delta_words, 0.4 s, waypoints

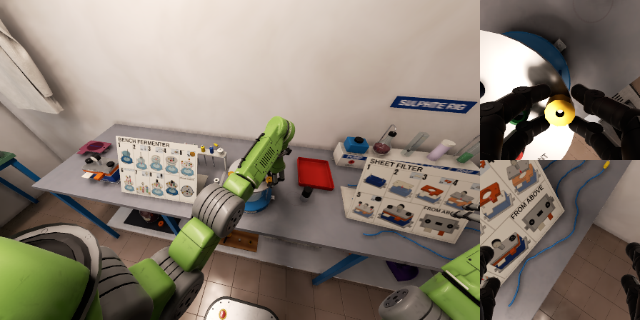R 679 451 172, 53 82 22, 39 0 -92, 126, tips 18 -74 147, 18 74 147, -18 74 147, -18 -74 147. L 125 560 444, 0 100 0, 56 0 -83, 19, tips 19 18 147, 18 -17 147, -18 -18 147, -18 17 147. Base. Camera 1570, 0 70 71, 100 0 0

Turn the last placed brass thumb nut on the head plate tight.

R right 0 tipaway 0t500500500i500500500m500500500r500500500 L left 1 ccw 6 open 4t500501500i500497500m500498500r500503501 B500500500
